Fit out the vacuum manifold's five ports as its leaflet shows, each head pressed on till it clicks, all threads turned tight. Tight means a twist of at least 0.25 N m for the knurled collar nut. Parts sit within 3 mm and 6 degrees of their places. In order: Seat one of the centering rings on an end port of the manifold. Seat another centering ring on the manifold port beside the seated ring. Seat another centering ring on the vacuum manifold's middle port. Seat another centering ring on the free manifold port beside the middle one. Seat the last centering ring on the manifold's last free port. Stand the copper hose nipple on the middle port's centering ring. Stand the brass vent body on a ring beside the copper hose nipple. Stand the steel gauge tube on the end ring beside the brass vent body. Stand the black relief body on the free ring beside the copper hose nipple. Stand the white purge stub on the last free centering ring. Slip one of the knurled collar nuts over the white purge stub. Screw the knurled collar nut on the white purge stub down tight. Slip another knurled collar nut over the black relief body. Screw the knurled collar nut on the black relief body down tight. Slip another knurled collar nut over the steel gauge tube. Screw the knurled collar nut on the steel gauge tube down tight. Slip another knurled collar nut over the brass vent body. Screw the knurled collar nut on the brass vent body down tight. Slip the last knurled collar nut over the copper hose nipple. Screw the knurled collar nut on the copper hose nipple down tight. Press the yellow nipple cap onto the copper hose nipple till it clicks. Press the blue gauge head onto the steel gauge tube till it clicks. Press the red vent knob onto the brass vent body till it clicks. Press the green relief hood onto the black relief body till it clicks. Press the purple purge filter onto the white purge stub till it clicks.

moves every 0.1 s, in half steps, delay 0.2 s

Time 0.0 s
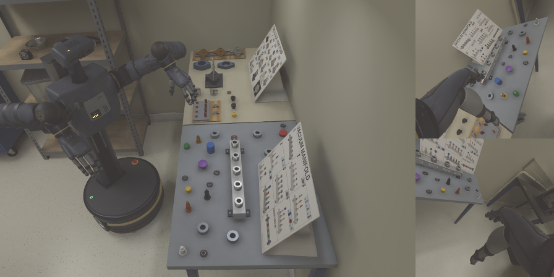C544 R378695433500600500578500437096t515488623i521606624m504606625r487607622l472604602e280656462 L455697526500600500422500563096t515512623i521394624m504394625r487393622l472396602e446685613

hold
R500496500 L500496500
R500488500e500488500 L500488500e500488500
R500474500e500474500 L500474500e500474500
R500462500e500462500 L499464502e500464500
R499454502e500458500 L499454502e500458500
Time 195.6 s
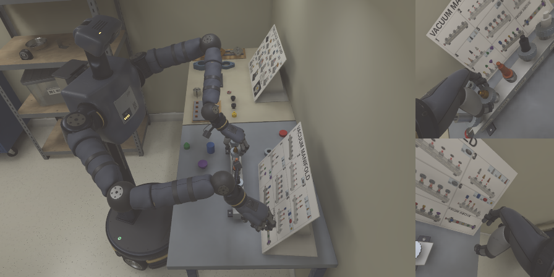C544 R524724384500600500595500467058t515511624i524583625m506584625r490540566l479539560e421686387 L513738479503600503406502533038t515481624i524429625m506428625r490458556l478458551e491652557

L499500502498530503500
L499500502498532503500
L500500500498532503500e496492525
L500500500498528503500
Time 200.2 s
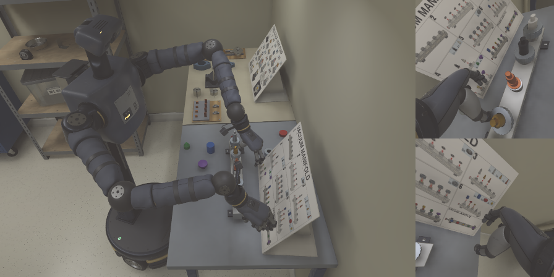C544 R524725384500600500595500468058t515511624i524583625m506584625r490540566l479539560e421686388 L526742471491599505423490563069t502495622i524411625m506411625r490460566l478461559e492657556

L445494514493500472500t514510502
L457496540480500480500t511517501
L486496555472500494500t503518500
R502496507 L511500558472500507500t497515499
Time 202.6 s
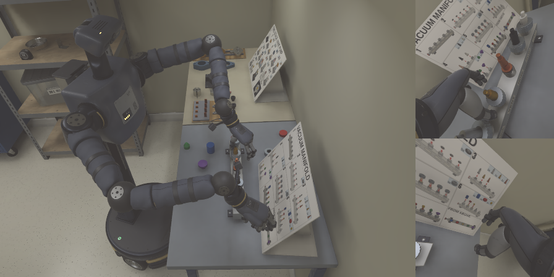C544 R524724384500600500595500467058t515511624i524583625m506584625r490540566l479539560e421686388 L517741480500600499423501563072t515498624i524411625m506411625r490460566l478461559e491658569

R500502500
hold
hold
hold
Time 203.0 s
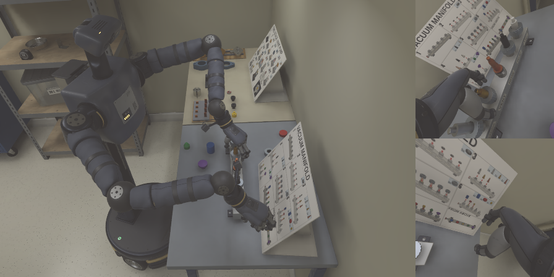C544 R524724384500600500595500467058t515511624i524583625m506584625r490540566l479539560e421686388 L513741479501600500423501563070t515496624i524411625m506411625r490460566l478461559e491657568

hold
L497500500
hold
hold
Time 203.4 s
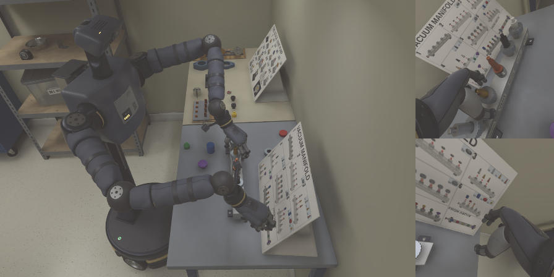C544 R524724384500600500595500467058t515511624i524583625m506584625r490540566l479539560e421686388 L513741479501600499423501563070t515496624i524411625m506411625r490460566l478461559e491657568

hold
Lt500494501i500505500m500505500
hold
Lt500494500i500505500m500505500
Li500505500m500505500
Lt500497500i500505500m500505500
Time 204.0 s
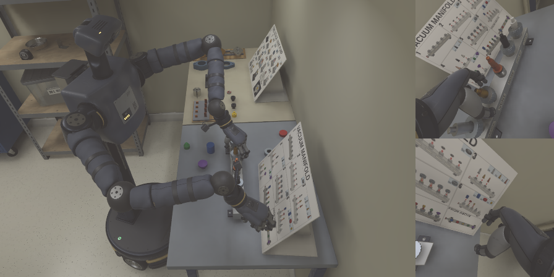C544 R524724384500600500595500467058t515511624i524583625m506584625r490540566l479539560e421686388 L512741479500600500423501563062t515491625i524415625m506414625r490460566l478461559e491657568

Lt500496500i500505500m500505500
Lt500496500i500505500m500505500
Lt500496500i500505500m500505500
Lt500496500i500505500m500505500
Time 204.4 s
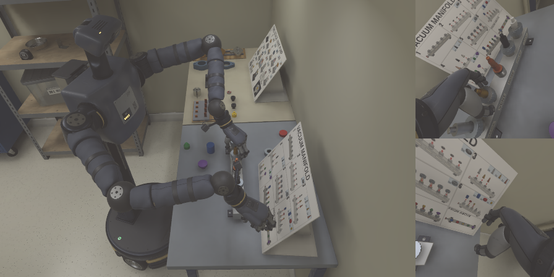C544 R524724384500600500595500467058t515511624i524583625m506584625r490540566l479539560e421686388 L512741479500600500423501563052t515487625i524420625m506420625r490460566l478461559e491657568

Lt500496500i500505500m500505500
Lt500496500i500505500m500501500
Lt500496500i500501500
Lt501494499i499504499m500504499
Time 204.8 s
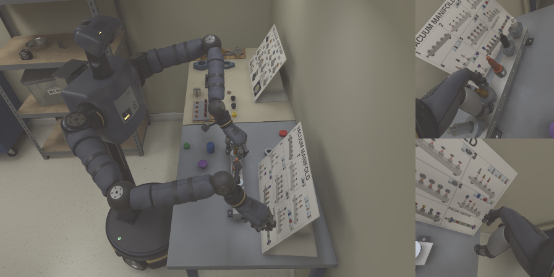C544 R524724384500600500595500467058t515511624i524583625m506584625r490540566l479539560e421686388 L513741479500600499423501563042t515482624i524426626m506425626r490460566l478461559e491657568

Lt502482496i499510498m500511497r500500498l501500498
Lt502476494i498514497m500514496r500500497
Lt502478494r500500497l501500497
L500498500500506500500t501477494i498514497m500514496r500500497
L500498500500520500500r500500497l500500498
L499498502500530500500r500500497l500500498
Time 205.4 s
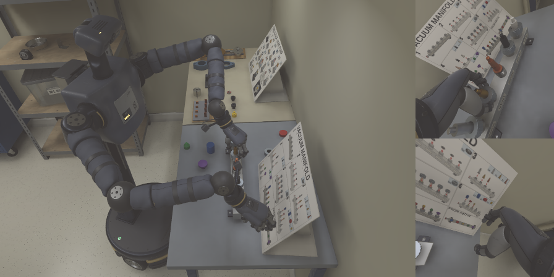C544 R524724384500600500595500467058t515511624i524583625m506584625r490540566l479539560e421686388 L513741479500600500423501564037t515479624i524428625m506426625r490460563l479460557e491658568

L499498502500534500500t501476494i499513497r500500497l500500498e496484509
L499498502500536500500t501474493i499514497l500499498e497490508
L499500502500538500500t502471492i498516496m499515495r500499497l500499498e499504512
L500498500500538500500t501476494i498513497m499513496l500499498e500514517
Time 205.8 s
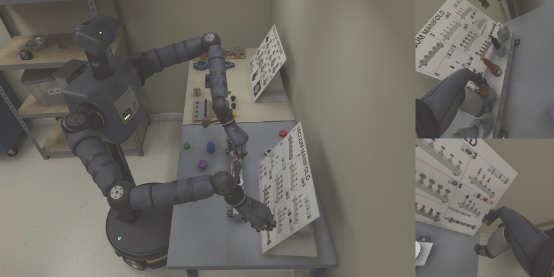C544 R524724384500600500595500467058t515511624i524583625m506584625r490540566l479539560e421686388 L513741479500600500439500579037t515480624i524428625m506427626r490460559l479460554e491656570

L500498500500538500500l500499498e501522516
L499498502500538500500i499513497r499499499
L499498502500538500500l500499499
L500498500500534500500t501473492i499515496m500514495r500498499
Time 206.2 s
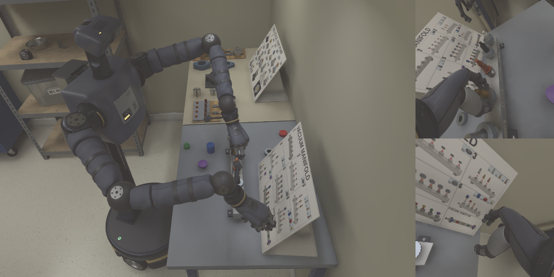C544 R524724384500600500595500467058t515511624i524583625m506584625r490540566l479539560e421686388 L512741479500600500464500593037t515480624i523428625m505427626r490459557l478459552e490658573

L500498500500530500500t501471491m500515495
L499498502498524499500
hold
Lt501470491i498516496m500516495
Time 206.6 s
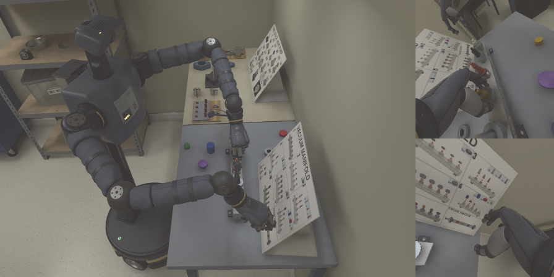C544 R524724384500600500595500467058t515511624i524583625m506584625r490540566l479539560e421686388 L513741479500600500487500599037t515480624i524429625m505427625r490457556l478458551e491664574

Lt502466489i497518495m500517494
hold
L500498500500506500500
L500498500500518500500
L500498500500526500500
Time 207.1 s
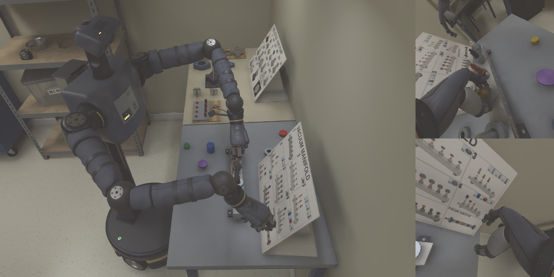C544 R524724384500600500595500467058t515511624i524583625m506584625r490540566l479539560e421686388 L512741479500600499490501599037t515480624i524428625m505427625r490457556l478458551e491665575

L500498500500530500500
L500498500500532500500
L500498500500534500500
L500498500500532500500e503514482
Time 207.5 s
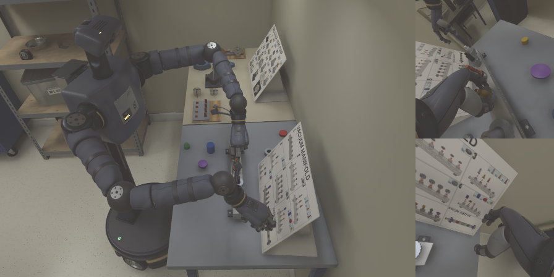C544 R524724384500600500595500467058t515511624i524583625m506584625r490540566l479539560e421686388 L512741479500600500507500600037t516480624i523428625m505428625r490457556l478458551e491670575

L500498500500526500500t499466488
L500498500500518500500
L499498502500510500500
hold
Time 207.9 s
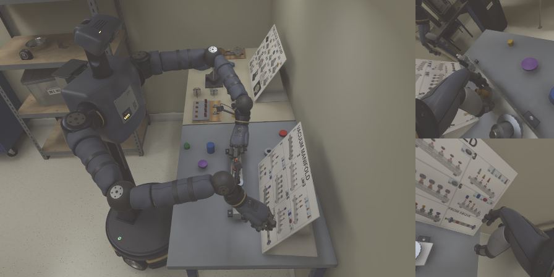C544 R524724384500600500595500467058t515511624i524583625m506584625r490540566l479539560e421685388 L513741479500600500529500596037t517480624i523428625m505428625r490457556l478458551e492674572

hold
Lt497474493i499514497m501512496
Lt499491498i500505499m500504499
Lt500501500i500499500m500499500
Lt500502500i500498500m500498500
Lt500503500i500497500m500497500
